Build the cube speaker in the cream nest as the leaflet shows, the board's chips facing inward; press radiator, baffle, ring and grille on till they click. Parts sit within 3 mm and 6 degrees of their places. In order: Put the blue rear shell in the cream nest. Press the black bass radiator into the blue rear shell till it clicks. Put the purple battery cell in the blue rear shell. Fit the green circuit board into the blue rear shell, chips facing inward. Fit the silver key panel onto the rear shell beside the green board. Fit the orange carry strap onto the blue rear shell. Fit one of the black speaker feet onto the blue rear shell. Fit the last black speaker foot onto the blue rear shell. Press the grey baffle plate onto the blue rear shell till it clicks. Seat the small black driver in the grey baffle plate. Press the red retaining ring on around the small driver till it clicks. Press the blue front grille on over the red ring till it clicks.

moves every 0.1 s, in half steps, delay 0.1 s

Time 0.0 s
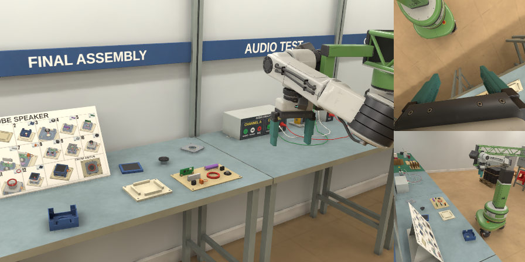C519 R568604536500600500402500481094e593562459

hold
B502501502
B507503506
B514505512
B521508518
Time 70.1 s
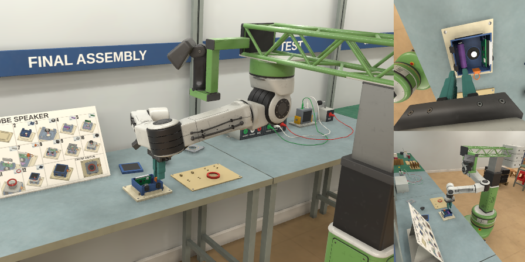C519 R466668610500600500444500583017e478599529

R525490601500492500540e462532594
R525504609500492500540
R525504607500490500540
R525504607500490502540
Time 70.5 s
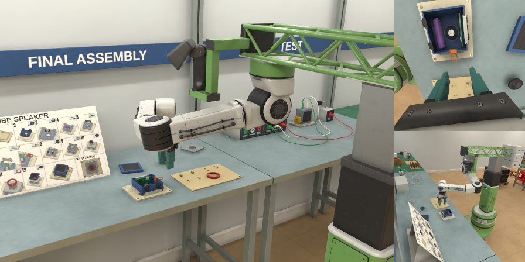C519 R471665630500600500440500580048e470603548

R527504607500490500537
R527504609500490500500
R525504609500490500500
R525504607502490501500e501498611
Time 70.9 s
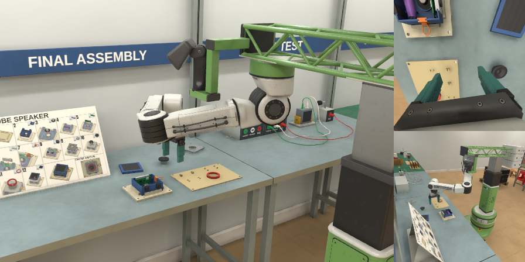C519 R477666655500600499433501574089e466605571

R527504607502490501500
R527504607500490500500
R525504607500490500500
R525504607502492501500
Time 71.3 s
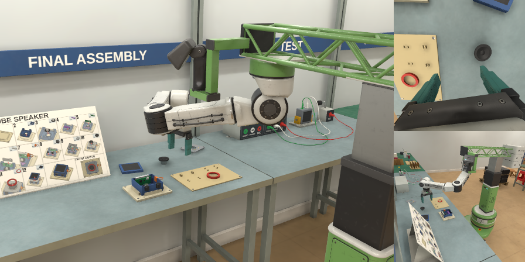C519 R483667678500600499428501569094e468606594

R525504607502492501500
R527504607500490500500e542494603
R525502607500490500500e549486605
R525502607502490501500
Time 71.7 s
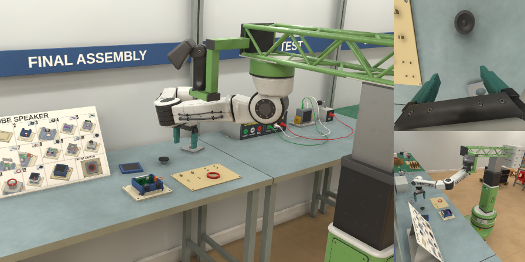C519 R489668700500600499423501564094e476605616

R525504607502490501500
R524510601500490502500
R519516592500492502500
R512524565
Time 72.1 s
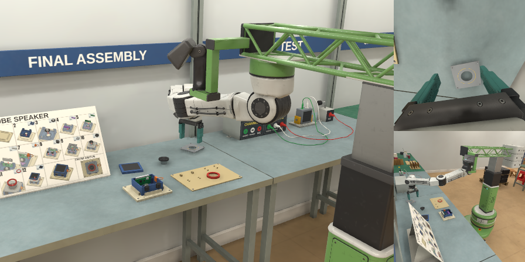C519 R495670722500600498419501558094e490604638

R506532540502498501500
R501536518
R500532508
R499520502
